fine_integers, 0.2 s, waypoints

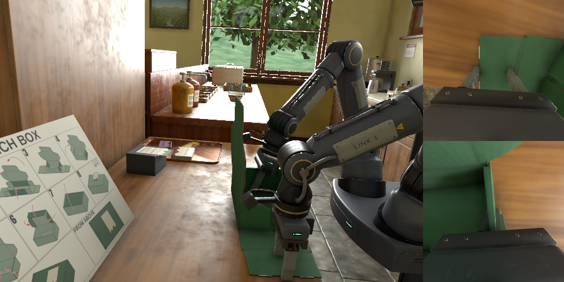R 470 -3 20, 31 1 -95, 4 -100 0, 9. L 449 372 15, 0 -7 -100, 4 -100 7, 63. Base. Camera 604 945 419, 1 -97 -26, -100 -3 5
47025,-274,2006,-30945,-595,-4970,892,44893,37222,1483,30728,582,10,6298,0,0,0

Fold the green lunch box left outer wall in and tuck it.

47141,-263,1035,-30879,-570,-5377,0,44947,36845,1978,30578,524,-32,6231,5,-1,1
